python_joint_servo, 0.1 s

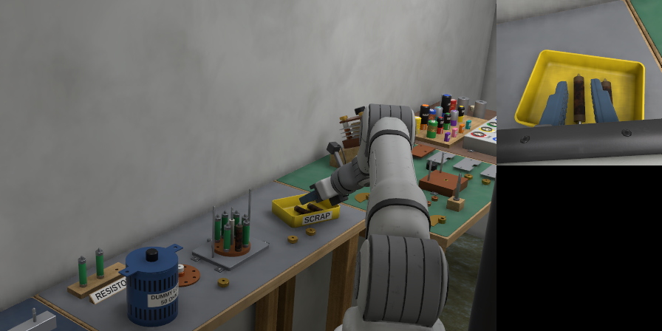R joints 70 73 55 74 39 -106, 466 -726 855, 74 -27 -62, -34 -94 0, 26. Torso joints 541. Camera -109 852 1603, 40 -84 -37, -90 -44 4
arm.servo_j([1.224, 1.274, 0.961, 1.291, 0.682, -1.856])
arm.gripper.move(0.026)
torso.move(0.541)

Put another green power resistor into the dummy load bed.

arm.servo_j([1.215, 1.186, 1.020, 1.230, 0.676, -1.789])
